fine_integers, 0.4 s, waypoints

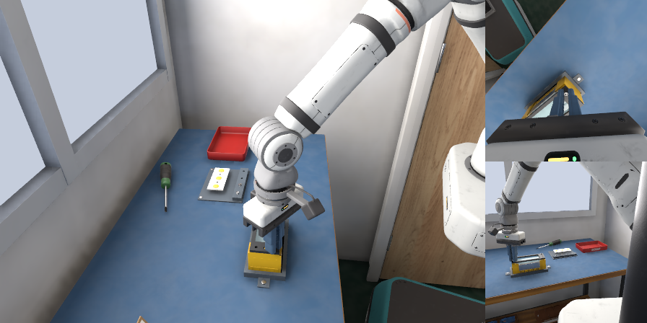R 479 407 881, 0 -1 -100, 36 93 -1, 8. Camera 318 852 1371, 38 -76 -54, -90 -43 -3
47873,40745,88101,-5671,-30889,153,777

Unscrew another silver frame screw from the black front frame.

47892,40761,88067,6147,-30771,136,2280
